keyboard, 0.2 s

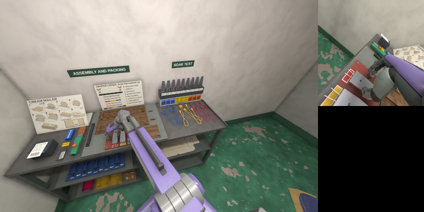R -362 737 540, -4 100 2, -97 -4 -25, 46, tips 15 16 122, 24 77 123, 6 78 123, -8 28 68, -18 31 60. Base. Camera 1618, 0 62 78, 100 0 0

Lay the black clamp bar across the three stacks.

> a18 r9 w6 x10 thumb 0 5 0 index 0 -5 0 middle 0 -6 0 ring 0 2 7 little 0 1 8
